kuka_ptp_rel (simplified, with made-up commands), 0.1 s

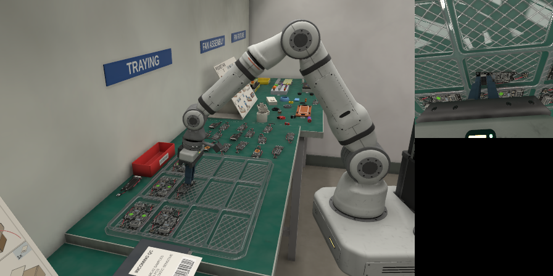R joints 10 26 108 -2 38 9, 588 -94 898, 15 -5 -99, 30 96 0, 13. Torso joints 430. Base. Camera 490 873 1410, 3 -93 -35, -100 -2 -3

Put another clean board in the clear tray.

GRIP(24.8)
